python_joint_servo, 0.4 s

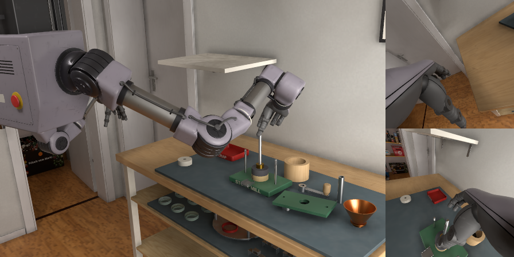R joints 29 51 84 83 -87 -9, 534 -463 223, -14 41 -90, 94 34 0, 75, tips 15 2 125, 25 92 125, 5 93 125, -11 40 66, -27 38 60. L joints 21 2 108 2 -92 1, 556 281 150, 0 0 -100, -100 0 0, 96, tips 15 12 123, 26 -105 124, 5 -106 125, -16 -106 122, -40 -102 103. Torso joints 524. Base. Camera -636 -1012 641, 77 55 -30, 57 -82 -5
right.servo_j([0.511, 0.884, 1.464, 1.447, -1.515, -0.162])
right.gripper.move(0.075)
right.move_thumb(0.015, 0.002, 0.125)
right.move_index(0.025, 0.092, 0.125)
right.move_middle(0.005, 0.093, 0.125)
right.move_ring(-0.011, 0.040, 0.066)
right.move_little(-0.027, 0.038, 0.060)
left.servo_j([0.363, 0.039, 1.883, 0.037, -1.600, 0.012])
left.gripper.move(0.096)
left.move_thumb(0.015, 0.012, 0.123)
left.move_index(0.026, -0.105, 0.124)
left.move_middle(0.005, -0.106, 0.125)
left.move_ring(-0.016, -0.106, 0.122)
left.move_little(-0.040, -0.102, 0.103)
torso.move(0.524)
base.move(0.000, 0.000, 0.000)

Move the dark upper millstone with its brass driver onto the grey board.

right.servo_j([0.443, 0.787, 1.338, 1.376, -1.421, -0.322])
right.move_middle(0.005, 0.092, 0.124)
right.move_ring(-0.011, 0.040, 0.067)
